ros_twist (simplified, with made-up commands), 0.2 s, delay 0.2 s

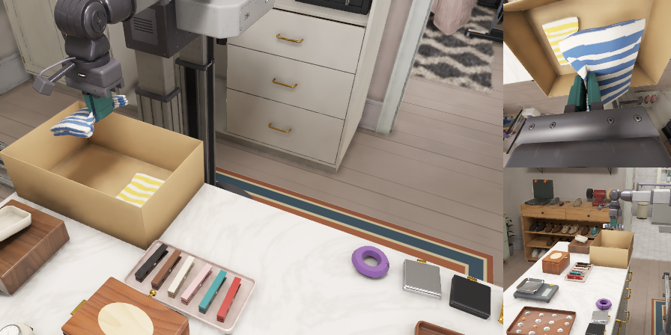R 78 -576 226, 1 0 -100, -100 1 -1, 7. Camera 621 -1117 693, -28 71 -65, 91 41 5

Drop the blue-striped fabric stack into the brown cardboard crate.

twist: {linear: {x: -0.087, y: -0.011, z: 0.000}, angular: {x: 0.00, y: 0.00, z: 0.00}}
gripper: {position: 0.000}
